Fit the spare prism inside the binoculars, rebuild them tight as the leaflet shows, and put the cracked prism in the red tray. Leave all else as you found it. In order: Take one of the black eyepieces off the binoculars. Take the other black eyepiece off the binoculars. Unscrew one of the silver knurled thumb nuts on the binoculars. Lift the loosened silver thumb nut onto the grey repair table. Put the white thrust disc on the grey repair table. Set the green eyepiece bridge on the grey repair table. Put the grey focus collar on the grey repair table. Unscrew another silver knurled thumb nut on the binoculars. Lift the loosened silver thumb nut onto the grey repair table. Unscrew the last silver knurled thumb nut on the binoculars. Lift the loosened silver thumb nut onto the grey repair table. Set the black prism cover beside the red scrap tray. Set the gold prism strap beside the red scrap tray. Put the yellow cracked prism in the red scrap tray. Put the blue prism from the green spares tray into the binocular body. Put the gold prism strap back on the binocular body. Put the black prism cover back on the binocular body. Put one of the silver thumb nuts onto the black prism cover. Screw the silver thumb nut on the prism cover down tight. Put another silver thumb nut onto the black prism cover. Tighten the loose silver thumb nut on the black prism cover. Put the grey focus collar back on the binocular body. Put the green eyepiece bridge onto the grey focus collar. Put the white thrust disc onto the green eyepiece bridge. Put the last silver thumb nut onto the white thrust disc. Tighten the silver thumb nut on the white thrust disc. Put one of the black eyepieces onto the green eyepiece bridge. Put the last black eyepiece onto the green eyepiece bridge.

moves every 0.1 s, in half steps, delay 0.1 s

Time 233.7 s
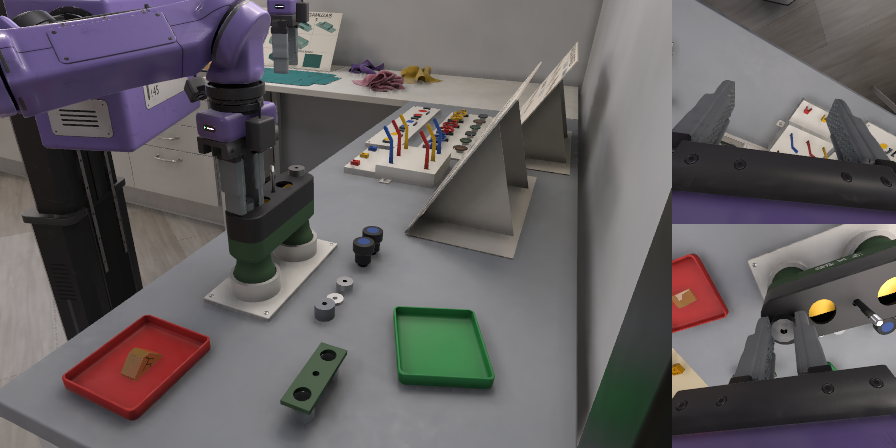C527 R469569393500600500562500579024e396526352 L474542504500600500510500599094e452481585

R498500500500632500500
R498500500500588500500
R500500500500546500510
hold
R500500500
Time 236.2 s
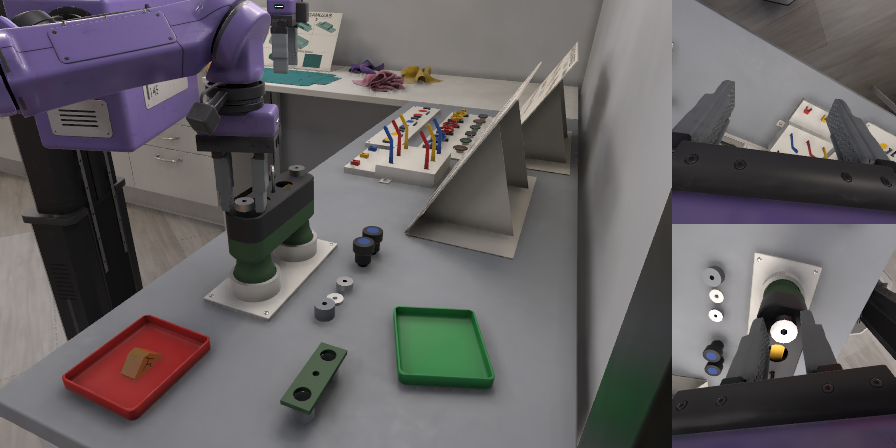C527 R469569393500600500400500493034e396526352 L474542504500600500510500599094e452481585

R500500500500344500500
R500500500500344500500
R500500500500342500500
R500500500500342500500
R500500500500344500500
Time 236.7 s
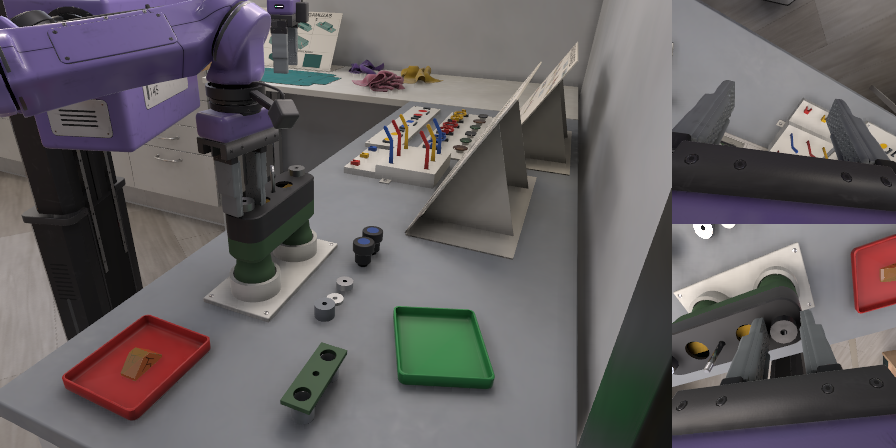C527 R469569393500600500454500411034e396526352 L474542504500600500510500599094e452481585

R500500500500344500500
R500500500500344500500
R500500500502342500500
R500500500502342500500
R500500500500368500500
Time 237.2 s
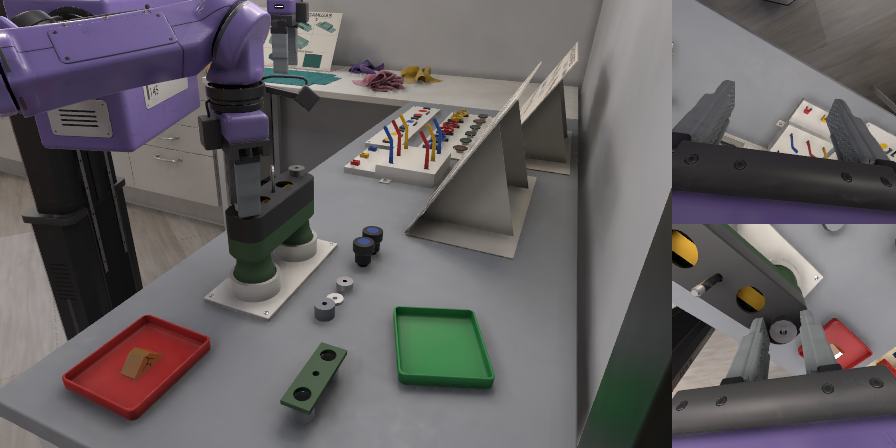C527 R469569393500600500552500415034e396526352 L474542504500600500510500599094e452481585

R500498500500412500500
hold
R500500502500482500500
hold
R500500500
